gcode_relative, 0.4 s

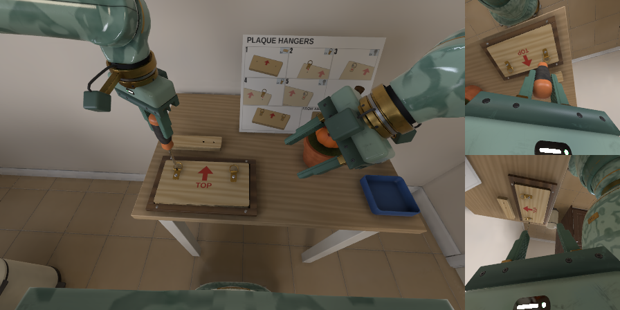R 347 -113 235, 5 59 -80, -93 -27 -25, 56. L 427 163 218, 1 0 -100, 53 85 0, 29. Base. Head 1 54. Camera 139 2 516, 59 1 -80, 2 -100 0

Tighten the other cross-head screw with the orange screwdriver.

T2 G91 G1 X-1.7 Y-85.5 Z8.1 A-0.2 B-0.4 C14.5 S0.3
